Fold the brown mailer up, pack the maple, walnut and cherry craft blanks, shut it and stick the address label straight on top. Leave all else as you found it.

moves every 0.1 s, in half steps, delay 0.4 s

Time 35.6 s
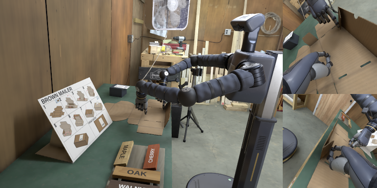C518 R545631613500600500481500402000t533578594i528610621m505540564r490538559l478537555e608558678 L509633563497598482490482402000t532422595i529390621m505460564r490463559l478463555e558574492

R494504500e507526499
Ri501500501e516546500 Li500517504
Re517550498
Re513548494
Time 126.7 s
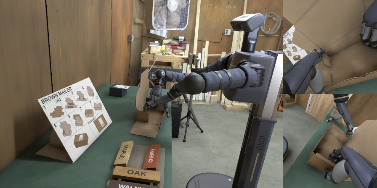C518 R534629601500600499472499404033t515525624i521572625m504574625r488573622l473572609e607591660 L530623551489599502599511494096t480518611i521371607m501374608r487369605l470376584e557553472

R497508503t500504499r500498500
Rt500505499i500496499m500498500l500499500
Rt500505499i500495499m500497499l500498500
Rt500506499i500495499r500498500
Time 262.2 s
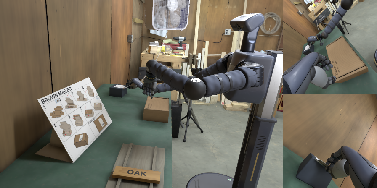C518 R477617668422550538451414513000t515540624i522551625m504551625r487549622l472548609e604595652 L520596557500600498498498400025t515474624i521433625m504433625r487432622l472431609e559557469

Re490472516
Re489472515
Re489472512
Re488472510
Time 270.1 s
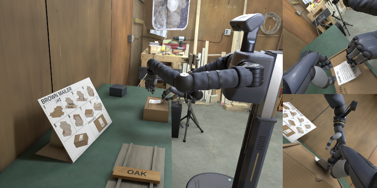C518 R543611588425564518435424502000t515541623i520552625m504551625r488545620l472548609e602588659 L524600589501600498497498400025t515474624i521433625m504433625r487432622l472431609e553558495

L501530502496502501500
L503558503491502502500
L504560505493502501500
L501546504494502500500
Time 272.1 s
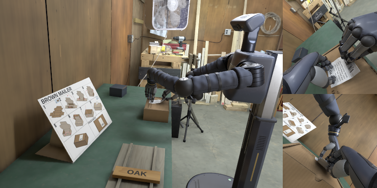C518 R543611587425564517436424502000t515541624i520552625m503551625r488545621l472548609e602588659 L524615590499600497495497400023t515473624i521436625m504434625r487432622l472431609e554565496

R497500503t500487500i500511500m500512500r500514501l499514500 Li500500499
Rt500486500i501510500m500512500l500514500 Lt500502501i500501500m500497501
R496498501t499486500r500508500l500510500 Lt500503501i500501499
Rt499490500m501503501r500507500l501506500 L500524500493500498500t499503501i499503499
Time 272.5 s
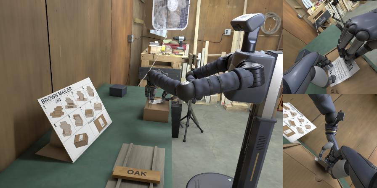C518 R544611587425564518436424502002t515538624i520556625m503554625r488550620l472552609e602588659 L524615590499600504495504400026t515472624i522430627m504432626r487432622l472431609e555567493

R501498502 L501524502487500500500
R501498502 L500524500489500499500t499503501i500502500m500497501
R503496500t498498500r500502500 Lm500498501
R513498497t498502500 Lt500495499i500502500m500500501
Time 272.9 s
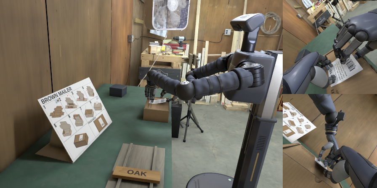C518 R543611587425564518436424502027t516524624i521565625m503566625r488562621l472566609e602587659 L524615590500600502495502400025t516472624i521431626m504433625r487432622l472431609e555567494

R523500496t500507500 Lt500493499i500503500m500501500
R537502497 Lt500494499i500502500
R547500496 Lt500498500
R544500502t500502500e531528505 Lt500501500m500499500
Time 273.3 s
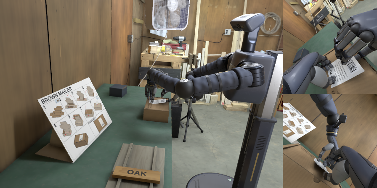C518 R545610587425564517436424502030t515521624i521566625m504565626r488566621l472568609e602588659 L524615590499600499495499400025t515474624i521433625m504434625r487432622l472431609e554566496

R533500514e546530516 Lt500502500
R514498541e552510539 Li500500501
R499494564e549480560 L499520493t500503500
R491494584e552454576 L499508493
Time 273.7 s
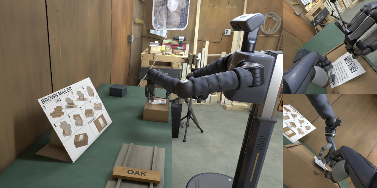C518 R554610587425564517435424502024t515527624i521566625m504565626r488566621l472568609e606592659 L524615591500600500495500400019t516468624i521434625m504435625r487432622l472431609e554566496

R488494597e559438581 L502494493t500503501i500499500m500499501
R490492601e568430579 L515480493
R492490602e573428569 L529470494500500500500
R494490600e575430560 L542480493506500500500
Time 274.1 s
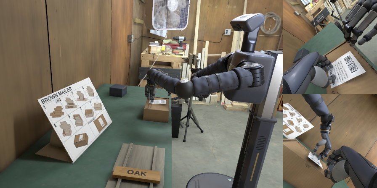C518 R556609599425564518435424502023t515527624i521566625m504565626r488566621l472568609e617589671 L524615590500600499495499400022t515471624i521433626m504434625r487432622l472431609e554566496

R493492599e576434548 L543502492511500501500
R492494589e570442535 L529520494
R492494573e555452524 L510528497
R495498544 L503532500
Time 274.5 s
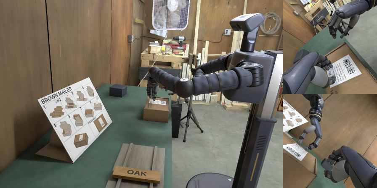C518 R554607621425564517435424502023t515527624i521566625m504565626r488566621l472568609e633574686 L529611589500600500495500400025t515473625i521433625m504433625r487432622l472431609e554564491

L503530500
L502524499
hold
R496502501 L499524498t501499500
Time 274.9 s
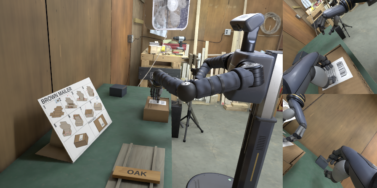C518 R552606637425564517435424502023t515528624i521566625m504565626r488566621l472568609e645564691 L533615588499600503495503400026t515474625i521433625m504433625r487432622l472431609e556567488

R497502503
L501524502489500499500
L500524503479500500500
L500524503483500499500
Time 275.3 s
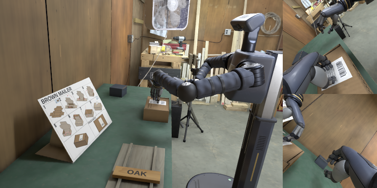C518 R553606636425564517435424502023t515528624i521566625m504565626r488566621l472568609e645564691 L533615588499600503495503400026t515474624i521433625m504433625r487432622l472431609e556567489

Lm500497501
L499522493i500496502
L499520493i500495502m500495502
L499508493502500499500i501495502m500495502
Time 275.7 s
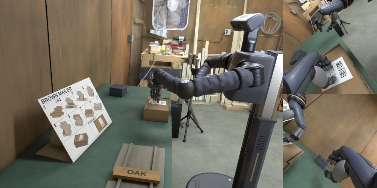C518 R553606637425564518435424502023t515528624i521566625m504565626r488566621l472568609e645564692 L533615589499600494495494400021t515473624i521436624m504437624r487432622l472431609e554565493

L502494490506500498500i501495502m500495502
L518486493504500499500i501495501
L533482495i500499500
L543496495494502502500i500502499m500502499e498486491
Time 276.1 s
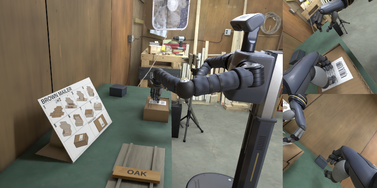C518 R553606637425564518435424502023t515528624i521566625m504565626r488566621l472568609e645564692 L533615589499600495495495400023t515473624i521435625m504434625r487432622l472431609e555565492

L543516495490500501500
L526528499492500499500
L508530501
L500524497
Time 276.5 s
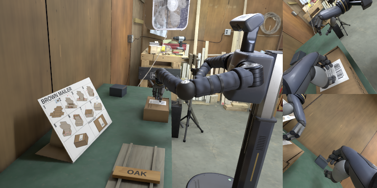C518 R552606637425564517435424502023t515528624i521566625m504565626r488566621l472568609e645564692 L539613587499600496495496400027t515473624i521431626m504431626r487432622l472431609e555564489

Li500498501
Li500497502m500497502
L500522494497500500500
L499522490507500499500i500496502m500496502
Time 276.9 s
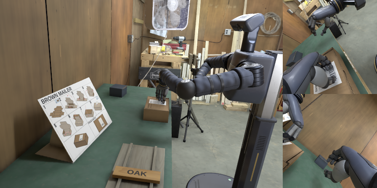C518 R553605637425564518436424502023t515528624i521566625m504565626r488566621l472568609e645564692 L543615588499600494495494400023t515473624i521435624m504435624r487432622l472431609e555565489

L498522489517500498500i500495502
L499522490513500497500i500494502m500496502
Lt500502501i500495501m500497502
Lm500498501
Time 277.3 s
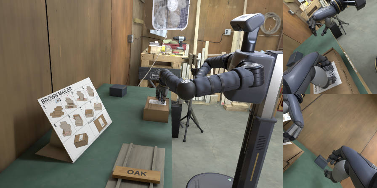C518 R553606637425564517435424502023t515528624i521566625m504565626r488566621l472568609e645564692 L543615588499600498495498400022t515473624i521436625m504435625r487432622l472431609e555566487

hold
Lt500504501i500501499
Lt500504501i500503499m500498500
L500522497500500500500
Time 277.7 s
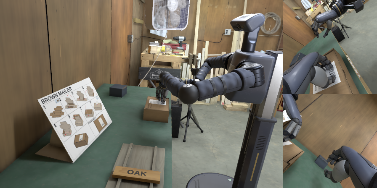C518 R553606637425564518435424502023t515528624i521566625m504565626r488566621l472568609e645564692 L543615587500600504495504400024t515471624i521430626m504433626r487432622l472431609e557568484

Lt500505502
hold
Lt501506502m500501500
Lm500502500
